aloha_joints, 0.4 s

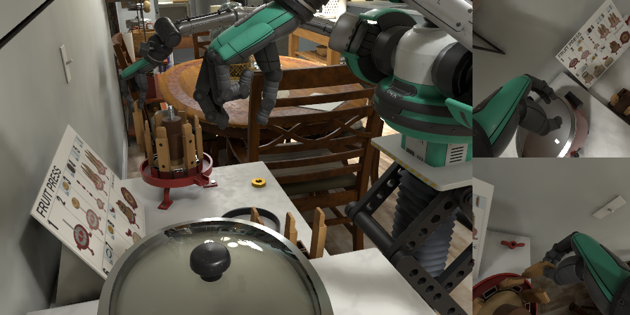R joints 117 39 -123 63 83 -59 57, 680 -352 263, 2 -1 -100, 88 -48 2, 4, tips 14 36 125, 25 55 126, 6 57 125, -11 43 56, -22 42 51. L joints 104 60 -66 87 87 -88 12, 536 312 429, -1 -1 -100, -96 27 0, 33, tips 15 -22 124, 23 -71 126, 6 -71 125, -10 -40 66, -22 -39 59. Torso joints 315. Base. Camera 649 781 591, -20 -89 -42, -97 23 -3
[1.813, 1.055, -1.145, 1.519, 1.510, -1.530, 0.202, 0.35, 0.015, -0.022, 0.124, 0.023, -0.071, 0.126, 0.006, -0.071, 0.125, -0.010, -0.040, 0.066, -0.022, -0.039, 0.059, 2.046, 0.675, -2.154, 1.095, 1.454, -1.021, 0.991, 0.05, 0.014, 0.036, 0.125, 0.025, 0.055, 0.126, 0.006, 0.057, 0.125, -0.011, 0.043, 0.056, -0.022, 0.042, 0.051, 0.315, 0.000, 0.000, 0.000]

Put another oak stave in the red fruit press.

[1.813, 1.056, -1.145, 1.520, 1.510, -1.530, 0.202, 0.35, 0.015, -0.023, 0.124, 0.023, -0.071, 0.126, 0.006, -0.071, 0.125, -0.010, -0.040, 0.065, -0.022, -0.039, 0.059, 2.018, 0.681, -2.108, 1.094, 1.411, -1.053, 1.013, 0.00, 0.019, 0.059, 0.117, 0.021, 0.043, 0.122, 0.006, 0.047, 0.121, -0.011, 0.043, 0.055, -0.021, 0.041, 0.051, 0.315, 0.000, 0.000, 0.000]
